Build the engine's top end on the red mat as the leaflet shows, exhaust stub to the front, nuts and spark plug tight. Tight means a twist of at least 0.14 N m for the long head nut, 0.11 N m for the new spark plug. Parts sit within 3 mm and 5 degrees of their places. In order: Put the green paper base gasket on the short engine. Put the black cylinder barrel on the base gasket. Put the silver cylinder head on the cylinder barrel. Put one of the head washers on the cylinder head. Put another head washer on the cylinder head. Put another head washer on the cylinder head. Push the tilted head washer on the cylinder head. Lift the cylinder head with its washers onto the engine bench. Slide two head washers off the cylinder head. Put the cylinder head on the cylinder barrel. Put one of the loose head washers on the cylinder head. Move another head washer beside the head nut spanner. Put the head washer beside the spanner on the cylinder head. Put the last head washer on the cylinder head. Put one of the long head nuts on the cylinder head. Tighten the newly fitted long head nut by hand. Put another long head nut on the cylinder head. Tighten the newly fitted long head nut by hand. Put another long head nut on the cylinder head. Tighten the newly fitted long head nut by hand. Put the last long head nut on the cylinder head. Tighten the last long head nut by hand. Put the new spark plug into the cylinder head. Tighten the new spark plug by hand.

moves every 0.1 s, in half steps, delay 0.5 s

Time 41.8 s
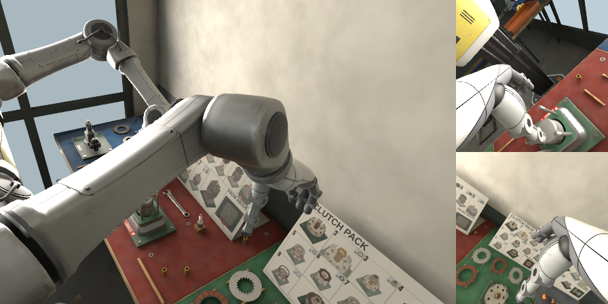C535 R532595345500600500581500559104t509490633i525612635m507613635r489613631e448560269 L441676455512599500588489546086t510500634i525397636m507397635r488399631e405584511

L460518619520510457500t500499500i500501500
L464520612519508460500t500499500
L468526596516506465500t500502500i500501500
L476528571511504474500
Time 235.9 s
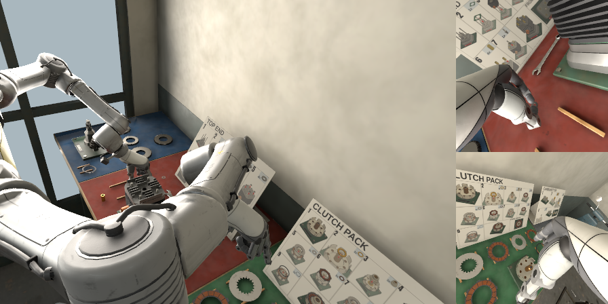C535 R527646364500600500592500460073t509490633i516612634m507547581r489543571e485569293 L436719495502600500401502489000t518460623i519437624m507452570r489454562e346625534

L509422453500494500500
L512414447500492500500
L512414447500494500500
L511414449500494500500
L511414449500494500500
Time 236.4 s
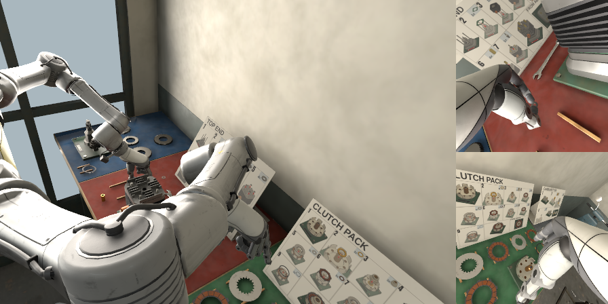C535 R527646364500600500592500460073t509490633i516612634m507547581r489543571e485569293 L437714492503600500401503488000t518460623i519437624m507452570r489454562e347624534

L511414449499494502500e554462496
L512414447499494502500e563458492
Re502498505 L514422439502492501500e577468486
L516436430502490501500
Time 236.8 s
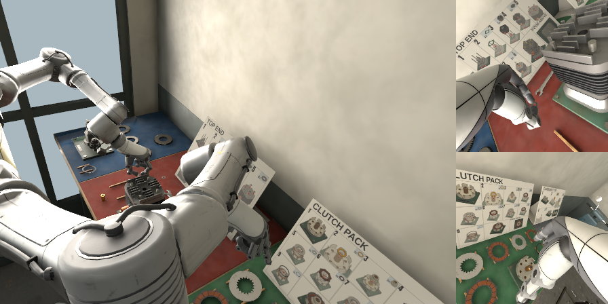C535 R527646364500600500592500460073t509490633i516612634m507547581r489543571e485569293 L440694480503600501402503482000t518460623i519437624m507452570r489454562e354618535

L520462418500490500500
L521492407499488502500
L523508404500488500500
L522514406500488500500
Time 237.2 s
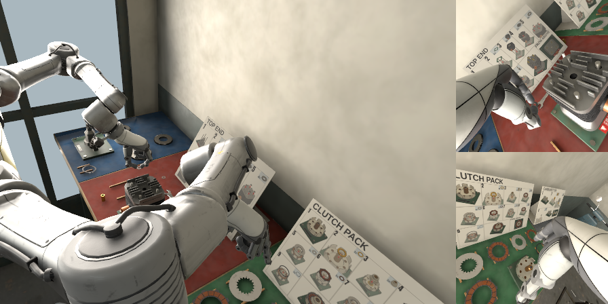C535 R527646364500600500592500460073t509490633i516612634m507547581r489543571e485569293 L442678469503600501403503477000t518460623i519437624m507452570r489454562e366611533

L516520422500490500500
L512522443500492500500t500493498
L505520469
L500518487
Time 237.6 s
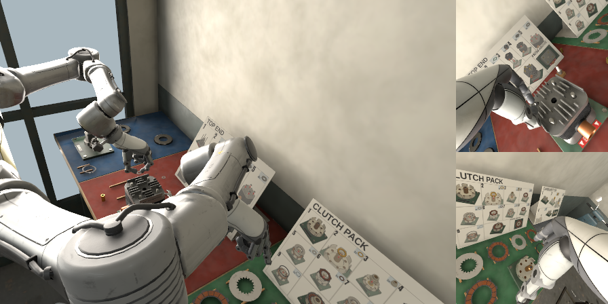C535 R528646364500600500592500460073t509490633i516612634m507547581r489543571e485568293 L447674451503600501405503469000t518460623i519437624m507452570r489454562e390614524

L497510496501500498500
hold
hold
hold
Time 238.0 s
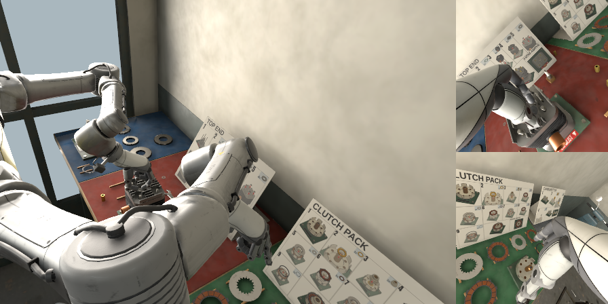C535 R528646364500600500592500460073t509490633i516612634m507547581r489543571e485568294 L450678438502600501407502463000t518460623i519437624m507452570r489454562e405620513

L497500501
L497504501
L497506501
L496508500
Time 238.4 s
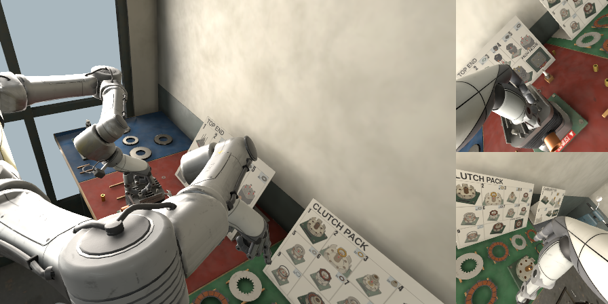C535 R527646364500600500592500460073t509490633i516612634m507547581r489543571e485568294 L450680438503600501407503463000t518460623i519437624m507452570r489454562e406621512

L496508500t500493498
L497506501t500493498
L497504501t500493498
Lt500493497
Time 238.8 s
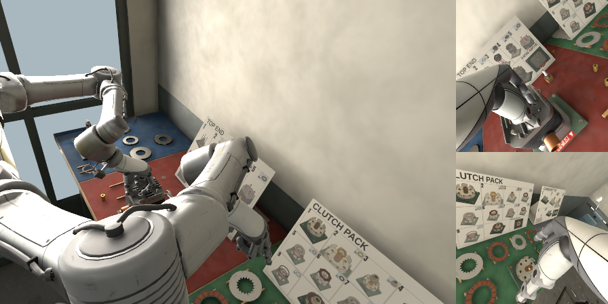C535 R527646364500600500592500460073t509490633i516612634m507547581r489543571e485568293 L451680438503600501407503464000t518460623i519437624m507452570r489454562e406622512

Lt500493497
Lt500493497
Lt500495498i501505498
Lt500498499i500502499
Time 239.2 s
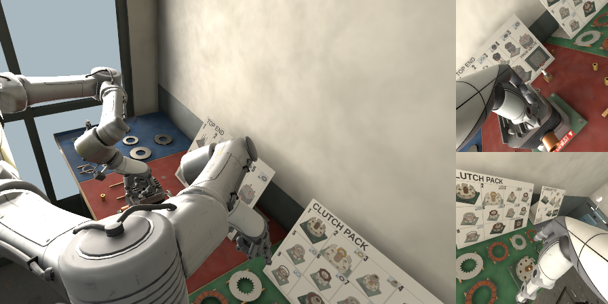C535 R527646364500600500592500460073t509490633i516612634m507547581r489543571e485568293 L450682438503600501407503464000t518460624i519437624m507452570r489454562e405623512

Lt500501500i500499500
hold
Lt500501500i500498500
Lt500502500i500498500m500500501
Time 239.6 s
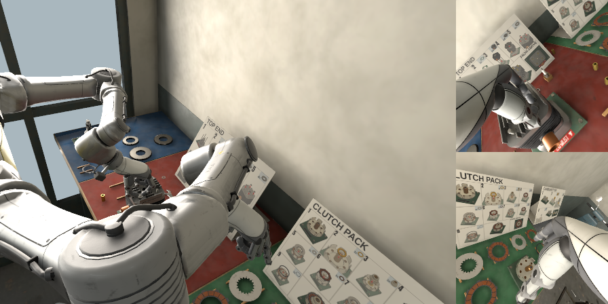C535 R528646364500600500592500460073t509490633i516612634m507547581r489543571e485568293 L450682438503600501407503464000t518460624i519437624m507452570r489454562e405623512

Lt499504500i499496500
Lt499507500i499492500m500501504r500501503
Lt499508499i499489499m500501506r500501505
Lt499508499i499490500m500500507r501501506
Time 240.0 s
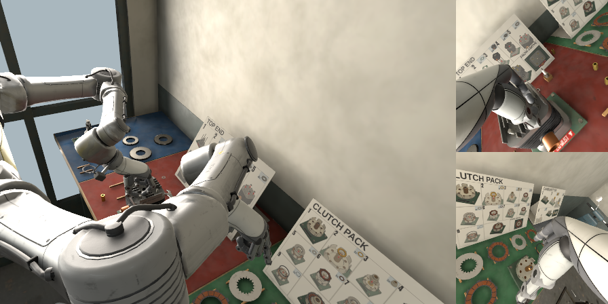C535 R528646364500600500592500460073t509490633i516612634m507547581r489543571e485568293 L450682438503600501407503464000t518461623i519436624m507452570r489454562e405623512

Li499491500m500500505r501501505
Lt499506500m500500504r500501504
Lt500501500i500502501
hold
Lt500499501
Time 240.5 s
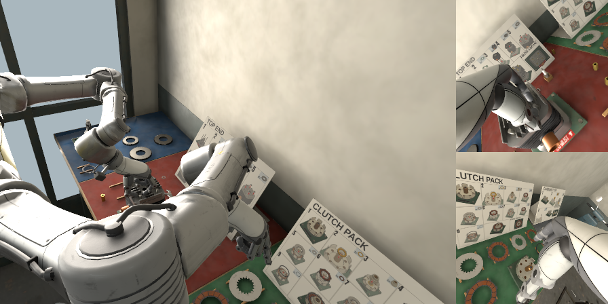C535 R528646364500600500592500460073t509490633i516612634m507547581r489543571e485568293 L450682438503600501407503463008t517466622i518429622m507453575r489456566e405623512

L496500498i500501500
Lt500496500i500504499m500500499r500500499
Lt500495499i501506499m500500496r500500497
L496498500t500495499
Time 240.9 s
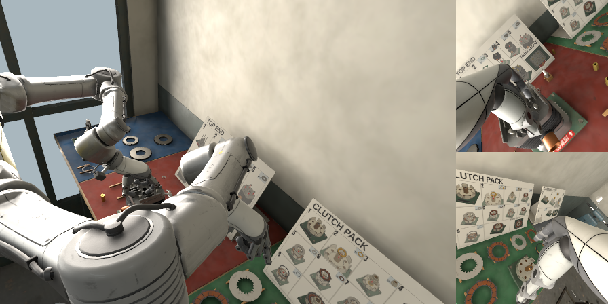C535 R527646364500600500592500460073t509490633i516612634m507547581r489543571e485568294 L450682438503600501407503463016t516471622i517424623m507453580r489457571e405623512

L496486503t500498499m500500496r500500497
L497474510500498500500t500504501i500499501m500500502r500500503
L501464537500488500500m500500505
L503460567500480500500
L505466595500472500500
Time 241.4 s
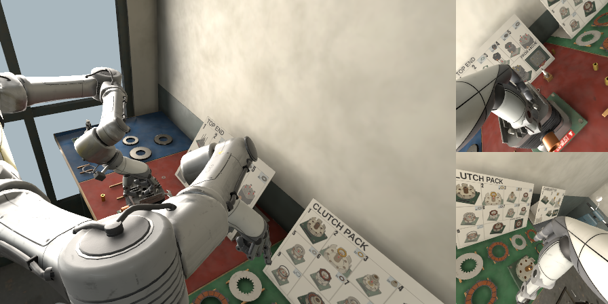C535 R528646364500600500592500460073t509490633i516612634m507547581r489543571e485568293 L450682438503600501407503463008t517466622i518430623m507453577r489457568e405623512

L504478608500468500500e433482546
L505486615500464500500e430490543
L507494616500464500500
L507516612500466500500
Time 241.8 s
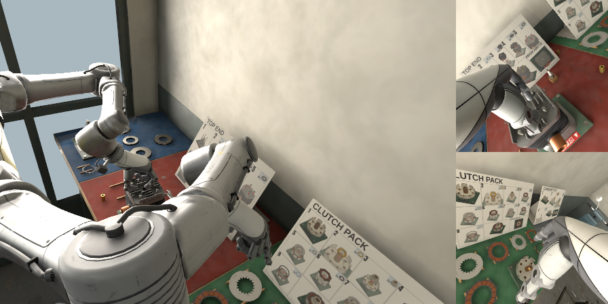C535 R528646364500600500592500460073t509490633i516612634m507547581r489543571e485568293 L451676445503600501410503457011t516469622i518429624m507453580r489457571e401618516

L504540604503468499500
L503562594503472499500
L503578585501474498500
L503584581501476498500
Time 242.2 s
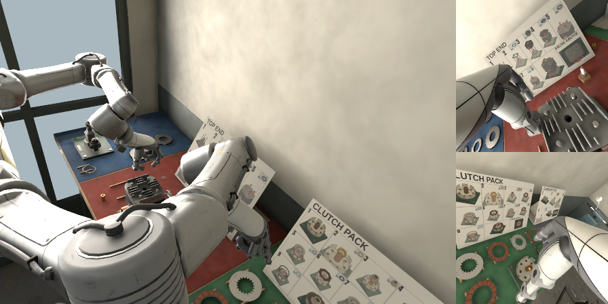C535 R527646364500600500592500460073t509490633i516612634m507547581r489543571e485568293 L453672468502600501423502436012t516470622i518429624m507453581r489457571e387614525

L503586581501476498500
L504584579501476498500
L503584576501476498500
L502576562503480499500
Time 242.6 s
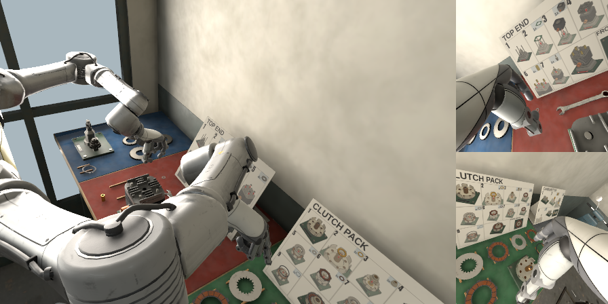C535 R528646364500600500592500460073t509490633i516612634m507547581r489543571e485568293 L454684488501600502438502422012t516470622i518429624m507453581r489457571e377619529

L501566546503486499500
L500550530501492498500
L500534518501494498500
L499518506
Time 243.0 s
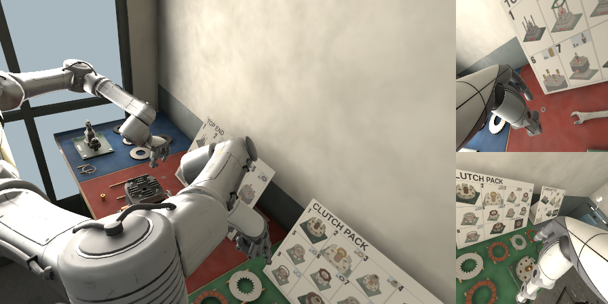C535 R527646364500600500592500460073t509490633i516612634m507547581r489543571e485568293 L456702505501600502453502412012t516470622i518429624m507453581r489457571e373628529

hold
hold
hold
hold
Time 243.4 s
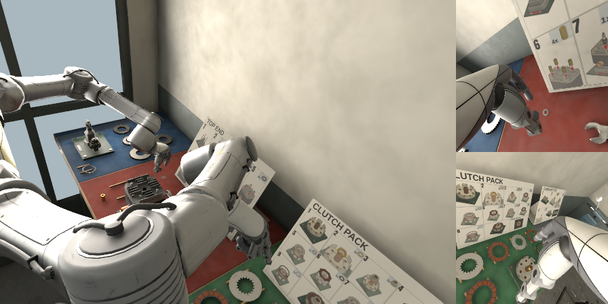C535 R527646364500600500592500460073t509490633i516612634m507547581r489543571e485568293 L456713512501600502460502409012t516470622i518429624m507453581r489457571e373633528

hold
L498498499
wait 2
L498510499
L498522499
L498536499
L497542501
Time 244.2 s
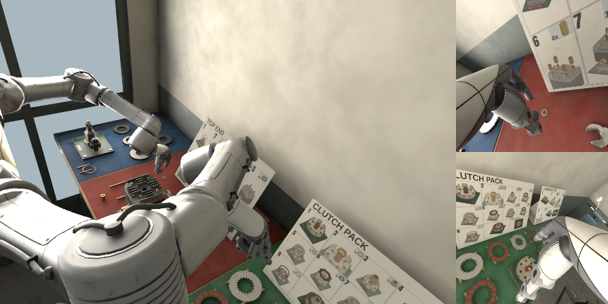C535 R527646364500600500592500460073t509490633i516612634m507547581r489543571e485568293 L456714512501600503460503408012t516470622i518429624m507453581r489457571e373634528

L497538501
L498526499
L498516499e499520493
L496510500e497514496
hold
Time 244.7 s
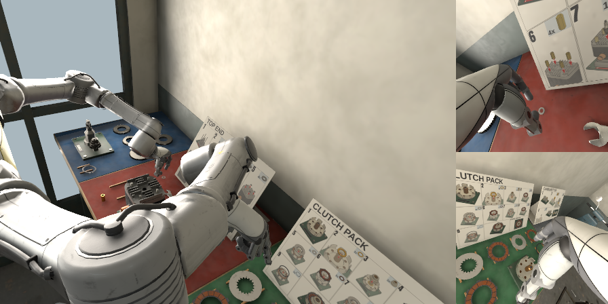C535 R527646364500600500592500460073t509490633i516612634m507547581r489543571e485568293 L457718512501600503460503408012t516470622i518429624m507453581r489457571e374636527

L497500501
hold
hold
hold
